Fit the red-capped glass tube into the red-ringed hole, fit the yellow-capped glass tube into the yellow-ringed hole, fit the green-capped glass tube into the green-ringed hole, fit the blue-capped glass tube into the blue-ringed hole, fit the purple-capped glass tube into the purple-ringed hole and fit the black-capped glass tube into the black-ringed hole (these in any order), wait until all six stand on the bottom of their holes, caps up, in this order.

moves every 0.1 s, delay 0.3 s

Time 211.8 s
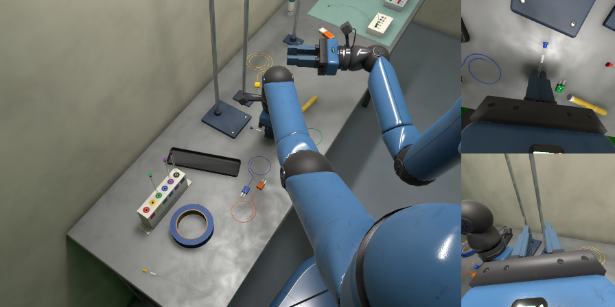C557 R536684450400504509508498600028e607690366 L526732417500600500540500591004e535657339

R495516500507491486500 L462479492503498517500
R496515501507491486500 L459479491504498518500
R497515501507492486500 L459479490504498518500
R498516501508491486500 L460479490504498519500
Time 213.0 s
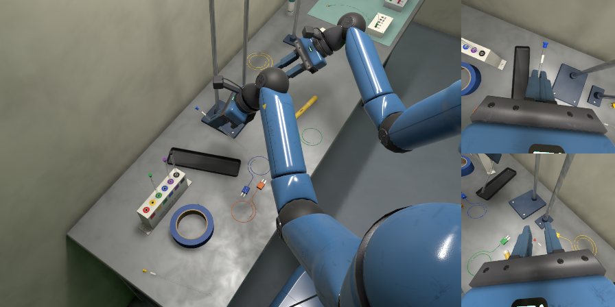C557 R531704451424563485461474588028e599684386 L484703405437577513531509595004e533674320

R501513505507491486500 L466478479506499517500
R501513505507491486500 L465477475506499518500
R502512505508492486500 L465477471506499518500
R502510505508492486500 L466478468506499518500
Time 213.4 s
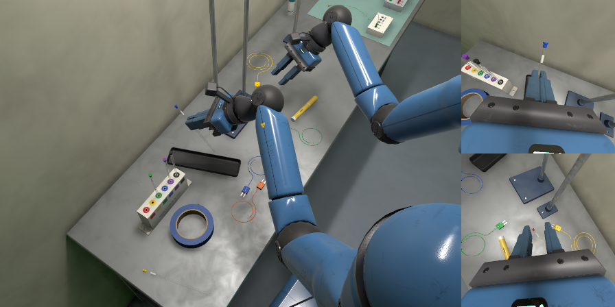C557 R532711453441579483443475579028e594681390 L469694397418555518527510596004e533680311

R502509506507491486500 L471481463506500517500
R502508507507491486500 L479485460506501516500
R502507507507491486500 L493491461506503514500
R503505507507491486500 L508497465507505512500
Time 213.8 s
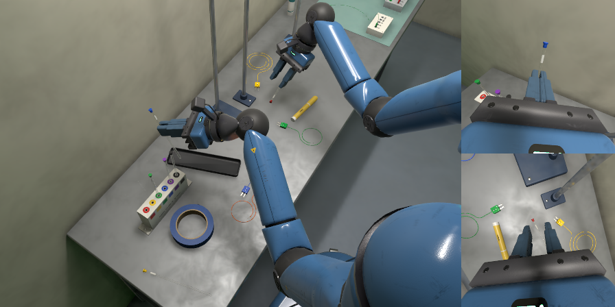C557 R532716456462592486429480567028e589679393 L454683385407529520523508597004e532685299

R503502507507491487500 L516504473507505508500
R502501507506492488500 L517511481505505505500
R501500506505494490500 L511514490
R501500504503496494500 L504513497501501501500
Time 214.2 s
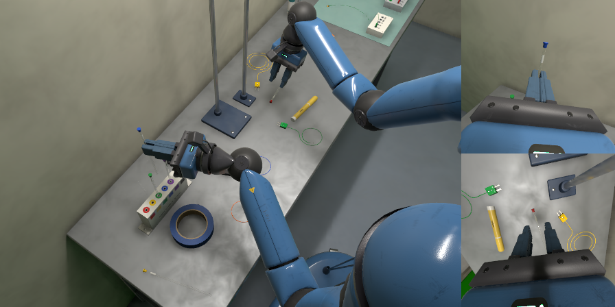C557 R533720459484599493417491554028e583676395 L450679368404507526527504596004e537690280

R500500502501498497500 L501508500
hold
L500500500
R501499499
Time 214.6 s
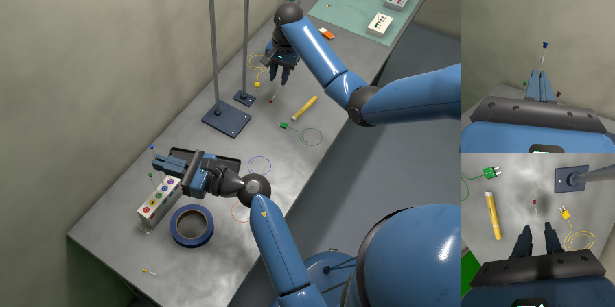C557 R534720461499600499411500546028e579674396 L455684363405501531531500595004e541691271

hold
hold
R500504500 L500501500
R500510500501500500489 L500503500
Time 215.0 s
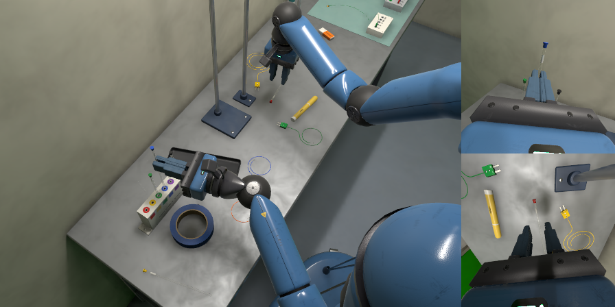C557 R534720461500600499411500545028e579674397 L455685363405501531531500595004e541691271

R500518500 L500505500
R500525500 L500506500
R500525500 L499506500
R500521500 L500507500
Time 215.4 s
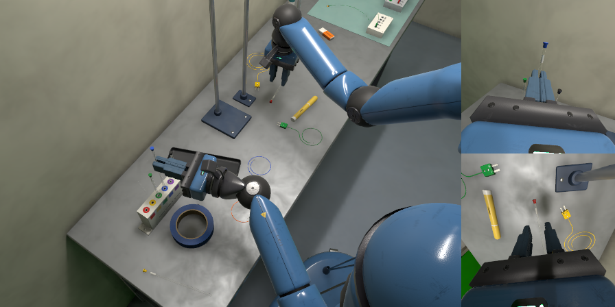C557 R534722461500600500411500545028e579674396 L455686363405501531531500595004e541691271

R500514500 L500511500
R500508500 L500515500
L500519500
L500522499
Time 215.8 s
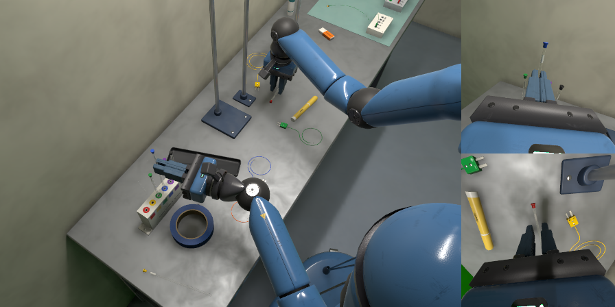C557 R534733461500600500411500545017e579674395 L455689363405501531531500595004e541691271

L500523500
L500521500
L500516500
L500510500500500499500
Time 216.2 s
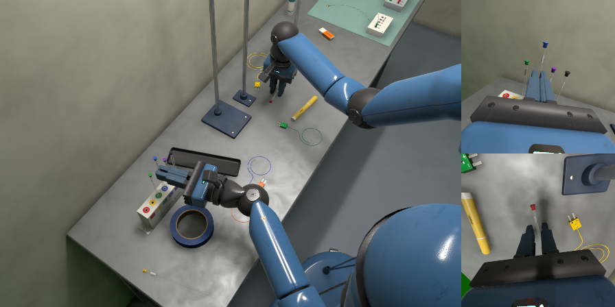C557 R534735461500600500411500545017e579674395 L455697363405501531531500595004e541691271

L500504500
R500501500
hold
hold
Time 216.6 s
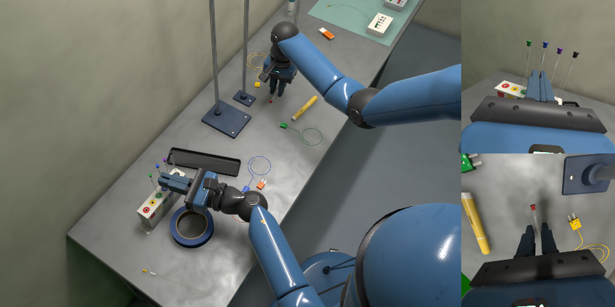C557 R534735461500600500411500545017e579674395 L455704363405501531531500595004e541691271

R500501500500500500489 L500500500500500500514
L500500500500500500509
hold
hold
hold
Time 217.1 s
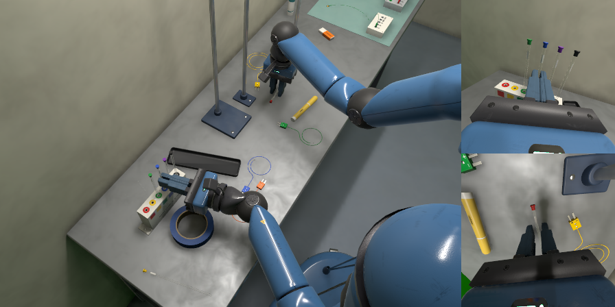C557 R534735461500600500411500545017e579674395 L455704363405501531531500595007e541691272

R500501500500500500497
hold
hold
R500497500500500500508 L503500499
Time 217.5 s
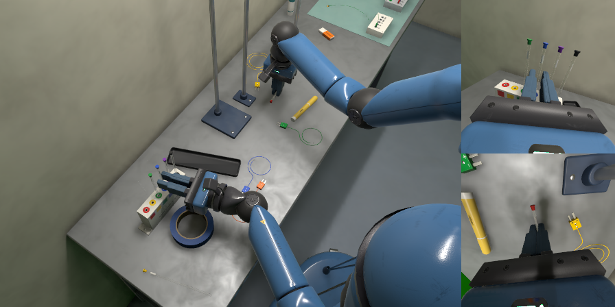C557 R534735461500600500411500545004e579674395 L455704363405501531531500595013e541691272

R500492500 L509500497
R499484498499500501500 L515500494
R498476494499501502500 L520500491500500498500
R493474486497502504500 L517502487499500494500
R485476473494503507500 L509506484497500490500
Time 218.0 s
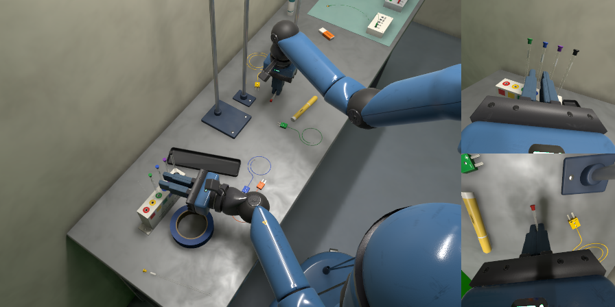C557 R534733462500600500411500545004e579675395 L457705362405501531531500595013e541691270

R478478465493505510500 L501509481496499486515
R474481460492505512500 L497510480496499484500
R470482459491505513500 L495509480495499483500
R468482459490506513500 L495509480495499482500
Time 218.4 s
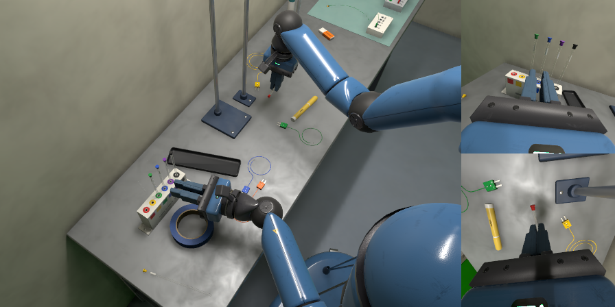C557 R530722455493600496412496548004e580676393 L463706357405511531531499595013e544691263

R466482460490506513500 L495509480495499482500
R464482461490505513500 L495509480495499483500
R463482463490505513500 L494509480495499483500
R462483464489505513500 L494509479495499482500
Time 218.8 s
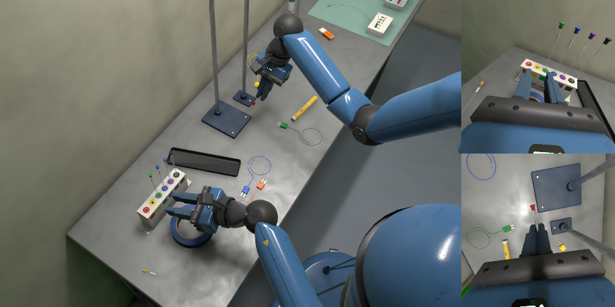C557 R518714437474595485418487556004e582680386 L462710348411537528529498596028e546690258

R461483465489505513500 L495508479496499482500
R460482466490505513500 L496508479496499482500
R459481467490505513500 L497507480495500483500
R459481467489505513500 L497506480495500483500
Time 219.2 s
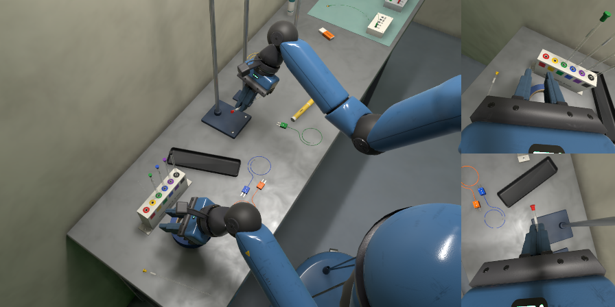C557 R502706420455585474426481565004e581682381 L459714338424561523527497596028e548690259

R459481468489505513500 L497506479495499482500
R459481469490505513500 L497504479495499482500
R460480469490505512500 L498504479495499483500
R461479468490505512500 L498503478495499483500
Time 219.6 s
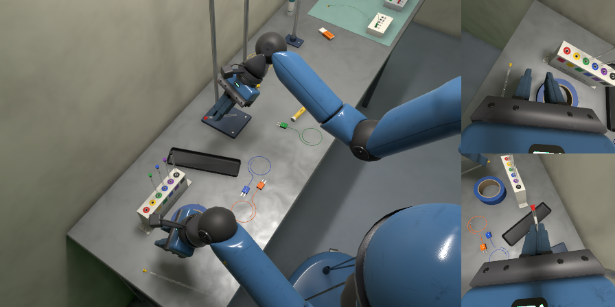C557 R484698405438570465435479573004e579682377 L458718329444581518526496596028e546691264

R461479468490505513500 L498502478495499483500
R463479467489505513500 L498501480495499483500
R465479466489506513500 L499500484496499486500
R467479464489506513500 L500499489497500491500
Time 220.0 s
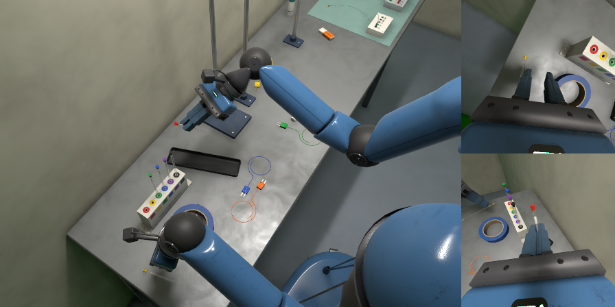C557 R466689390424552461444480580004e576682373 L457720320468594512524496597028e538691270

R472480460489505513500 L500499493498500495500
R477482457488506512500
R484488456488506511500
R492494455488506510500
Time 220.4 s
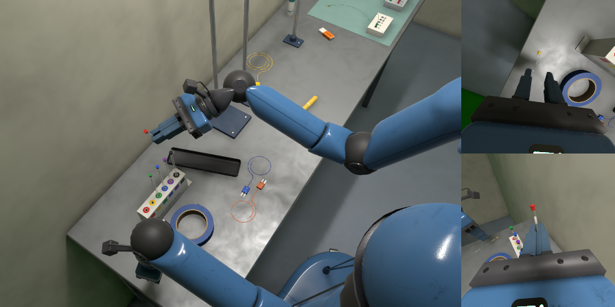C557 R451680375413530460454484587004e573682368 L456720312488599506523497597028e530690274

R500503462489505508500
R504511473492503505500
R504516484496501502500
R502515494
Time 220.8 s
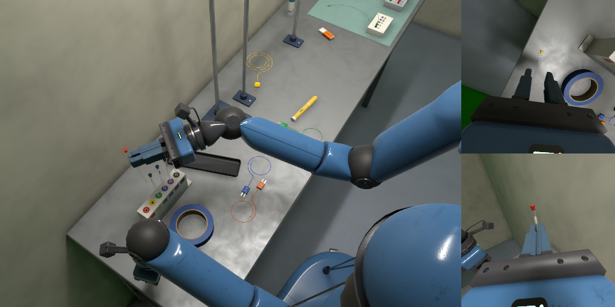C557 R444674355407508464464494593004e575684360 L456720312489599506522497597028e529690275

R501510499499500500500
R500504500
R500501500
hold
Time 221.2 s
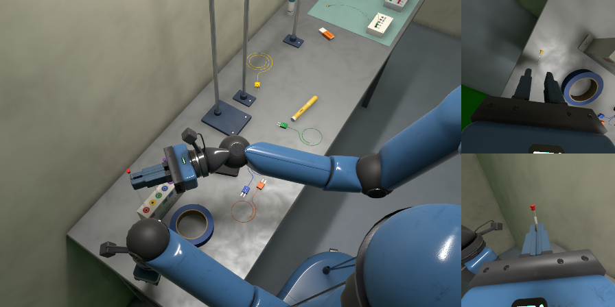C557 R445680347406502466466500594004e579686356 L456720312489599505522497597028e529690275

hold
R500502501 L501504500500500499500
R500503501 L501510500499500498495
R500504500 L501518499498500496500
R500506500 L502523499497500493489
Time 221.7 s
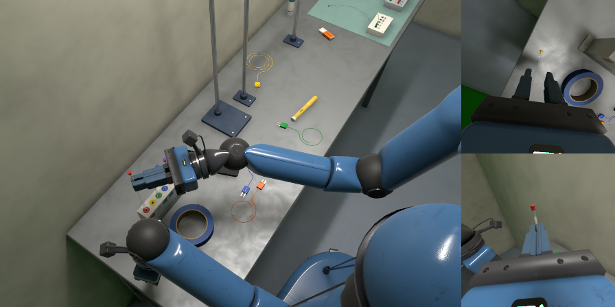C557 R445681347406501467467500594004e580686356 L456720312489599506522497597028e529690275

R500507500 L502524499496500494500
R500507500 L501521499497500496500
R500511500 L501515499
R500515500 L500509500
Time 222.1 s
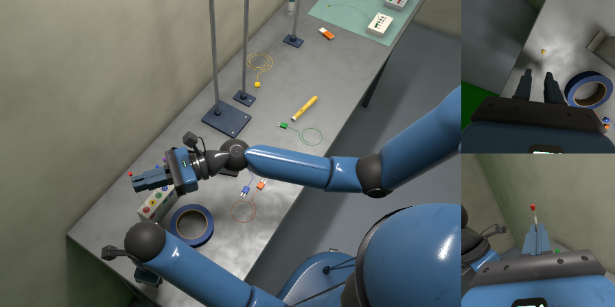C557 R445683347406501467467500594004e580686356 L457727311496600503522498597021e528689275

R500519500
R500522500
R500522500 L500500500
R500521500
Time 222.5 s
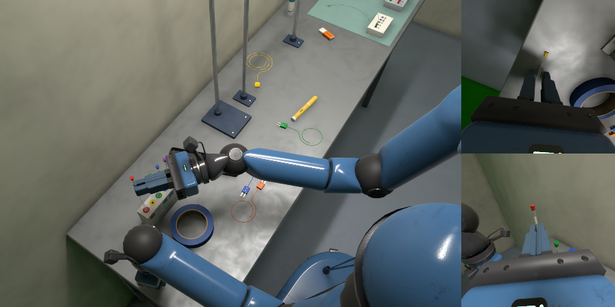C557 R445688347406501466466500594004e580686356 L457735311500600500522500598017e527689275

R500516500501500499500
R500509500
R500504500
hold
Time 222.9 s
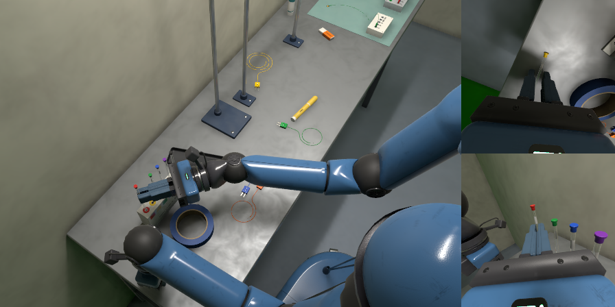C557 R445698347406501467467500594004e579686357 L457735311500600500522500598017e527689275

hold
R501500500500500500515 L500500500500500499489
R501500500500500500509
hold
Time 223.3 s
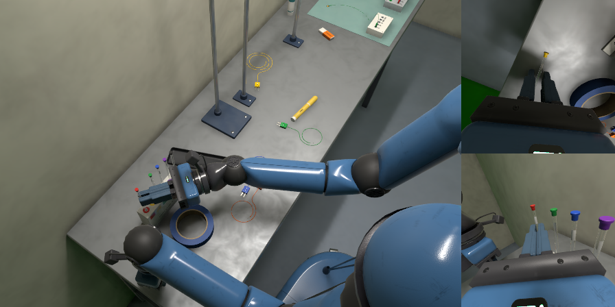C557 R445701347406502467467500594004e578685357 L457735311500600500522500598017e528689275

R500500500
hold
L500500500500500500497
R501500500 L500499500
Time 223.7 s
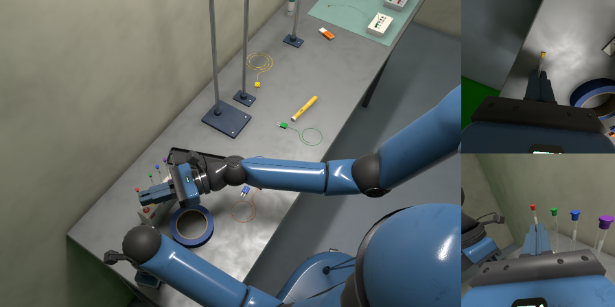C557 R445701347406502467466500594007e578685357 L457735311500600500522500598005e527689276

R506500502 L500494500
R512499503 L500487500500500501508
R517499503 L500481501500500502500
R521499502 L499479503501500504500
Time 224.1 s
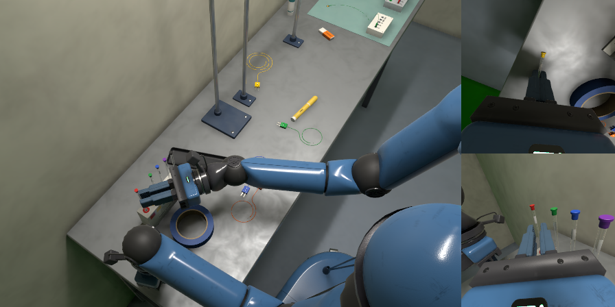C557 R445701347406502466466500594013e578685357 L457734311501600500522500598004e527689276

R522499502500499501500 L496481506501500509500
R523499506 L493485509501500515500
R526499518 L493485513501500517500
R530500529500500500537 L496482515501499517500
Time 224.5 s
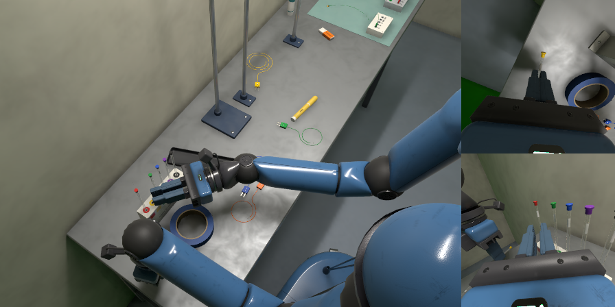C557 R453701349406502466466500594013e586688356 L456726312495600501522500598004e527689276

R532500535 L498479517502498518500
R533499537 L499478518502498518500
R534499537 L500478519501499518500
R533500537 L501478519501499518500
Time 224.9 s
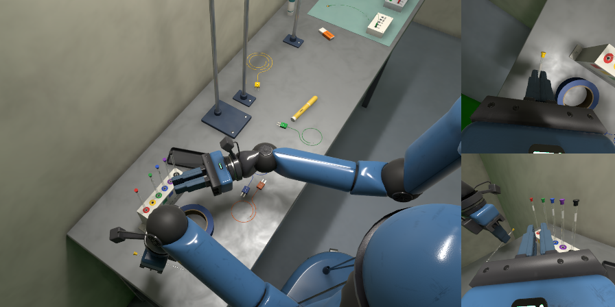C557 R466701358406502466466499594013e596690356 L454719318469595502520505598004e532690274

R530500535 L500478518502499517500
R526500530499501500500 L500479517503499517500
R519499522 L500481516503500518500
R511499513 L500481515503500518500
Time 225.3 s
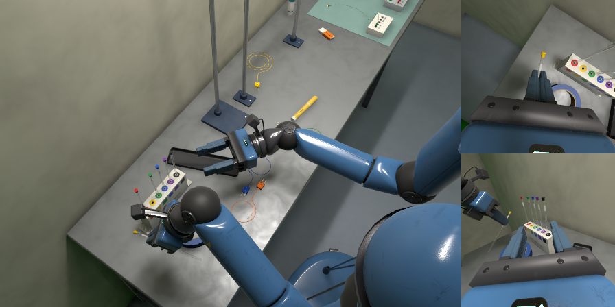C557 R481701375406502466466499594050e604691355 L454709327444583503516508598004e538691272

R505500506 L500482512504500517500
L500483511504500517500
L501484509504500518500
L501484508505501518500
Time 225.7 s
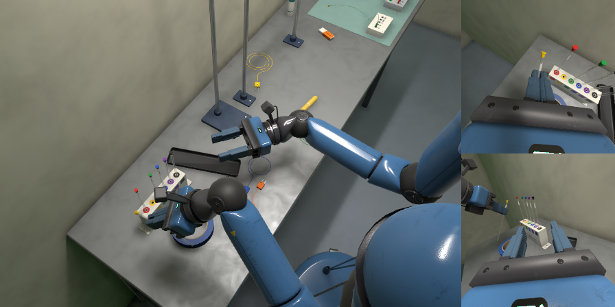C557 R488700383406502467467500594050e606691354 L454700334424565506514508599004e541691270

R500499500 L501483509505501517500
L501483510505502517500
L499482513505503517500
L497480517505503516500
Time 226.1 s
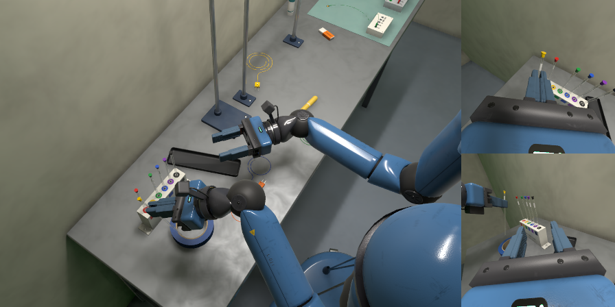C557 R488701384406502467467500594050e607691354 L454692338409541510513504599004e544691265

L493478521505503515500
L489479523504503514500
L488486520502502511500
L490495514501501507500
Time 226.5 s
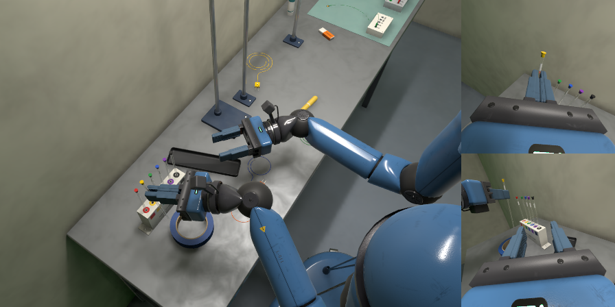C557 R488700384406502467467500594050e607691354 L453684344403516516516500599004e544691264

L495503507
L499508502500500501500
L500506500500500501500
hold
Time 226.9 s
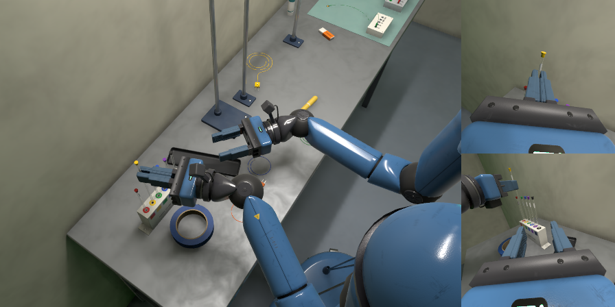C557 R488700384406502467467500594050e607691354 L448679352402502518518500598004e541691270

hold
L500502500
L500504500
L500505499
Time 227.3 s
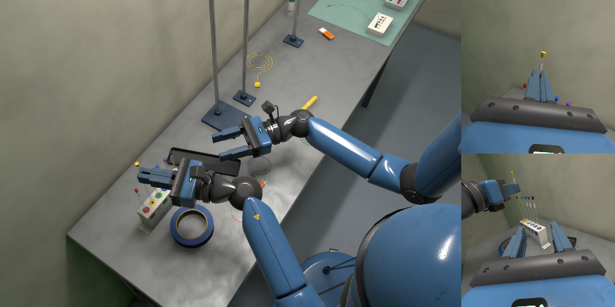C557 R488700384406502467467500594050e607691354 L448681353402501518518500598004e541691271

L500505499
L500506500
L500507500
L500511500
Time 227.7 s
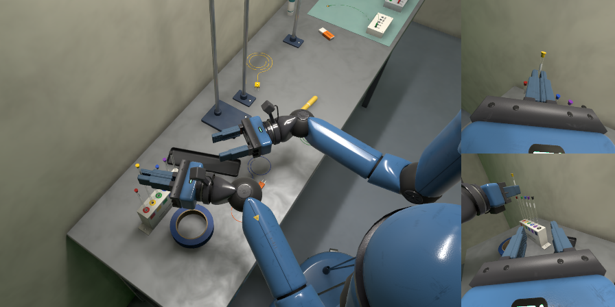C557 R488700384406502467467500594050e606691354 L448683352402501518518500598004e541691270

L500516500
L500519500
L500522500
L500522500
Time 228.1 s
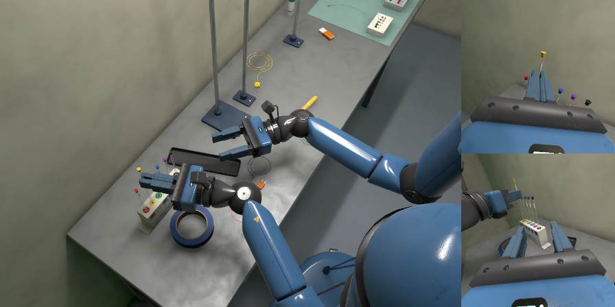C557 R488700384406502467467500594050e606691354 L448687352402501518518500598004e541691270

L500520500500500499500
L500515500
L500510500
hold
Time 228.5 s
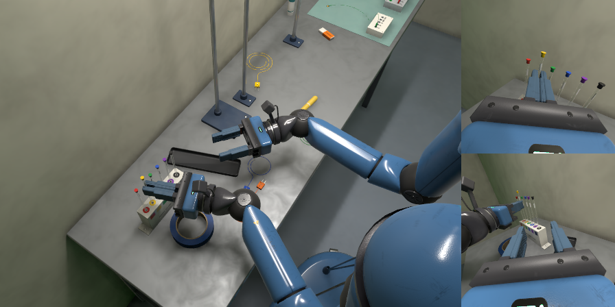C557 R488700384406502467467500594050e607691354 L448697352402501518518500598004e541691270

hold
hold
hold
L500500500500500500515
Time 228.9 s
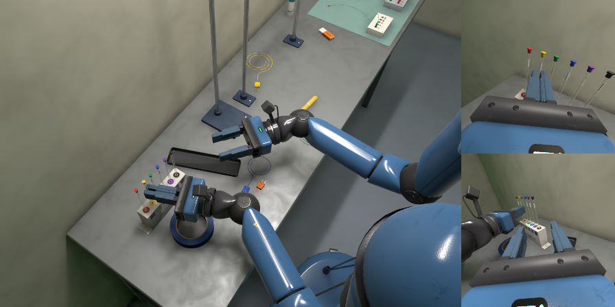C557 R488700384406502467467500594050e607691354 L448701352402501518518500598004e541691270

L500500500500500500509
hold
hold
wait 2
L501500499
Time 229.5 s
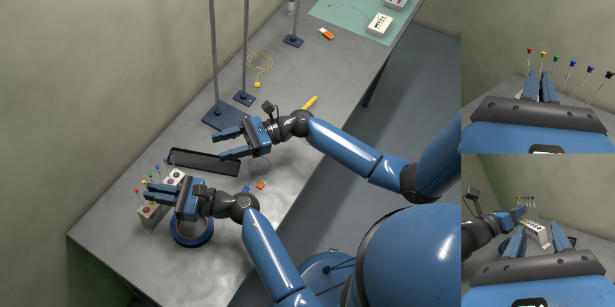C557 R488700384406502467467500594050e606691354 L448701352402501518518500598018e541691270

L506500498
L512500498
L521500496
L531499494500500500519
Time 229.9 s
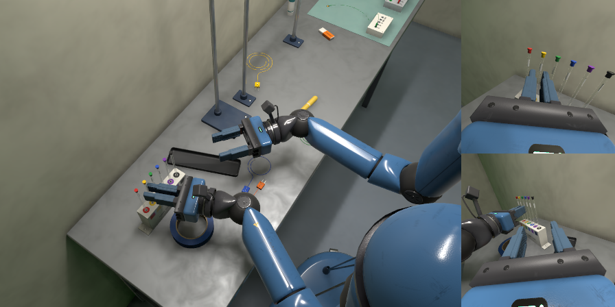C557 R488700384406502467467500594050e606691354 L449701352402501518518500598013e541691270

L535499493
L533499493500500501537
L524500495
L514500498
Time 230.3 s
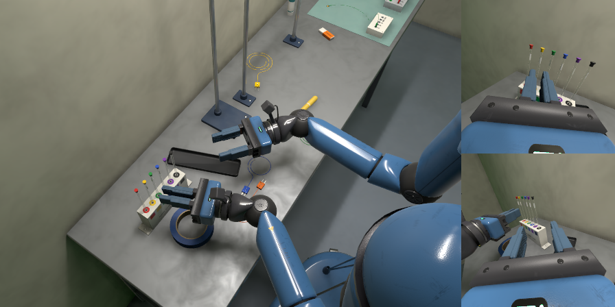C557 R488700384406502467467500594050e606691354 L460701350402502518518500598013e543691265

L506500499
hold
hold
hold
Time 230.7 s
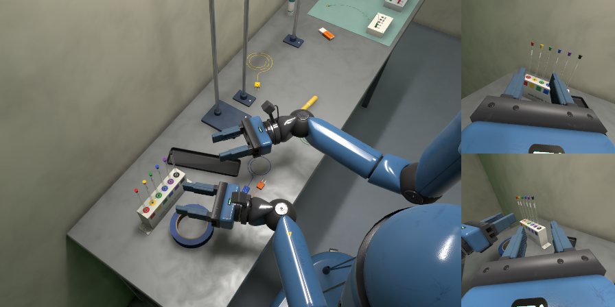C557 R488700384406502467467500594050e606691354 L469701348402501518518500598050e544690260

hold
hold
hold
hold
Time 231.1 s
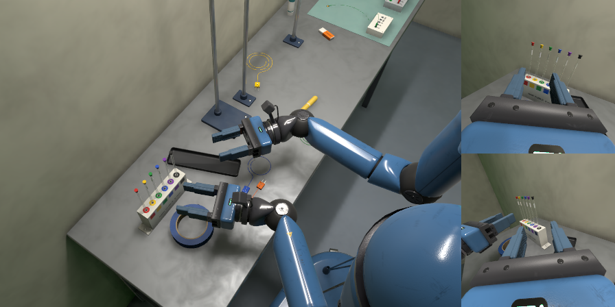C557 R488700384406502467467500594050e606691354 L469701348402501518518500598050e544690260

hold
hold
hold
hold
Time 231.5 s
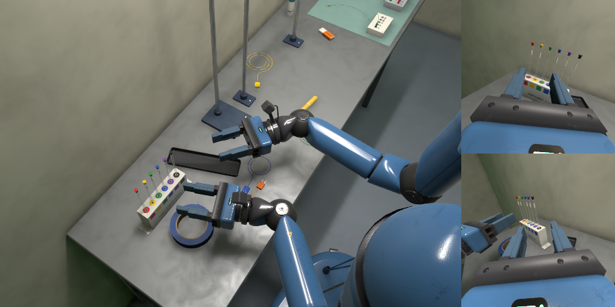C557 R488700384406502467467500594050e606691354 L469701348402501518518500598050e544690260

hold
hold
hold
hold
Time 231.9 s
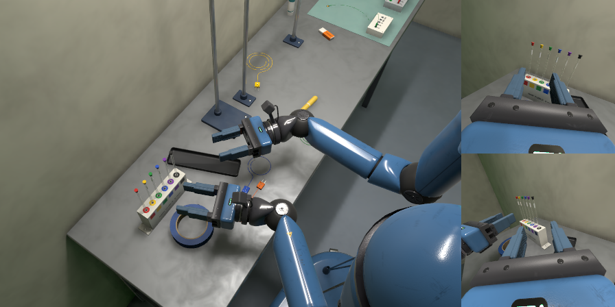C557 R488700384406502467467500594050e607691354 L469701348402501518518500598050e544690260

hold
